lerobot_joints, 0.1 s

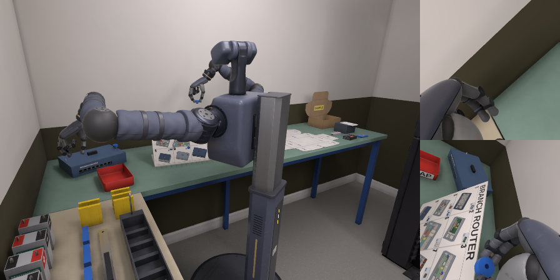R joints 106 68 -70 117 103 -82 16, 443 -231 334, 0 0 -100, 78 62 0, 19, tips 15 29 124, 24 64 125, 6 62 125, -10 43 56, -22 42 51. L joints 120 73 -113 106 66 -90 86, 516 459 202, -2 -5 -100, -57 -82 5, 30, tips 15 -24 124, 24 -70 125, 6 -70 125, -10 -40 66, -21 -39 59. Torso joints 691. Base. Camera -435 887 547, 55 -78 -31, -82 -58 1
{"right_j1.pos": 106.3, "right_j2.pos": 67.5, "right_j3.pos": -69.6, "right_j4.pos": 117.1, "right_j5.pos": 102.8, "right_j6.pos": -82.5, "right_j7.pos": 16.2, "right_grip.pos": 20, "right_thumb_x.pos": 14.9, "right_thumb_y.pos": 29.4, "right_thumb_z.pos": 124.3, "right_index_x.pos": 23.6, "right_index_y.pos": 64.1, "right_index_z.pos": 125.2, "right_middle_x.pos": 5.6, "right_middle_y.pos": 62.4, "right_middle_z.pos": 125.4, "right_ring_x.pos": -10.0, "right_ring_y.pos": 43.3, "right_ring_z.pos": 55.7, "right_little_x.pos": -22.0, "right_little_y.pos": 41.9, "right_little_z.pos": 51.1, "left_j1.pos": 120.0, "left_j2.pos": 73.1, "left_j3.pos": -113.2, "left_j4.pos": 105.9, "left_j5.pos": 65.5, "left_j6.pos": -90.3, "left_j7.pos": 86.0, "left_grip.pos": 31, "left_thumb_x.pos": 14.8, "left_thumb_y.pos": -24.5, "left_thumb_z.pos": 124.4, "left_index_x.pos": 23.6, "left_index_y.pos": -69.6, "left_index_z.pos": 125.4, "left_middle_x.pos": 6.1, "left_middle_y.pos": -69.6, "left_middle_z.pos": 125.2, "left_ring_x.pos": -9.8, "left_ring_y.pos": -40.1, "left_ring_z.pos": 65.9, "left_little_x.pos": -21.4, "left_little_y.pos": -38.6, "left_little_z.pos": 59.1, "t1.pos": 691.3, "forward.pos": 0.0, "left.pos": 0.0, "turn_left.pos": 0.0}

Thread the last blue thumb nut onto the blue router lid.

{"right_j1.pos": 106.3, "right_j2.pos": 67.6, "right_j3.pos": -69.6, "right_j4.pos": 117.1, "right_j5.pos": 102.9, "right_j6.pos": -82.5, "right_j7.pos": 16.3, "right_grip.pos": 4, "right_thumb_x.pos": 17.1, "right_thumb_y.pos": 43.1, "right_thumb_z.pos": 121.0, "right_index_x.pos": 22.1, "right_index_y.pos": 55.3, "right_index_z.pos": 122.4, "right_middle_x.pos": 5.6, "right_middle_y.pos": 57.8, "right_middle_z.pos": 123.7, "right_ring_x.pos": -10.3, "right_ring_y.pos": 42.8, "right_ring_z.pos": 55.7, "right_little_x.pos": -21.6, "right_little_y.pos": 41.9, "right_little_z.pos": 51.3, "left_j1.pos": 120.1, "left_j2.pos": 73.2, "left_j3.pos": -113.1, "left_j4.pos": 106.0, "left_j5.pos": 65.5, "left_j6.pos": -90.3, "left_j7.pos": 86.0, "left_grip.pos": 31, "left_thumb_x.pos": 14.9, "left_thumb_y.pos": -25.2, "left_thumb_z.pos": 124.4, "left_index_x.pos": 23.6, "left_index_y.pos": -69.5, "left_index_z.pos": 125.4, "left_middle_x.pos": 6.1, "left_middle_y.pos": -69.8, "left_middle_z.pos": 125.1, "left_ring_x.pos": -9.8, "left_ring_y.pos": -40.0, "left_ring_z.pos": 65.9, "left_little_x.pos": -20.5, "left_little_y.pos": -38.7, "left_little_z.pos": 59.0, "t1.pos": 691.3, "forward.pos": 0.1, "left.pos": 0.0, "turn_left.pos": 6.9}
